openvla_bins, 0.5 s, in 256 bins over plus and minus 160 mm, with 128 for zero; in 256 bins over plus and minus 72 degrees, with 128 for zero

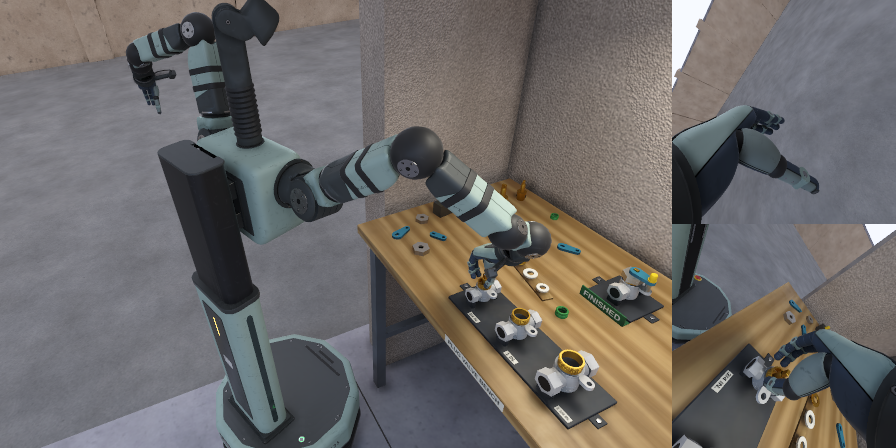R 336 126 1008, 6 81 58, -38 -52 77, 26, tips 13 20 104, 20 59 106, 5 58 105, -8 34 56. L -614 -404 1504, 5 80 60, 42 53 -74, 81, tips 13 10 103, 18 -89 104, 3 -89 105, -11 -90 102. Base. Camera 810, -7 -81 -58

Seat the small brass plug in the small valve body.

130 136 134 128 128 128 81 128 128 128 128 128 128 128 128 128 128 128 128 128 128 128 128 128 128 255 128 128 128 128 128 128 128 128 128 128 128 128 128 128 128
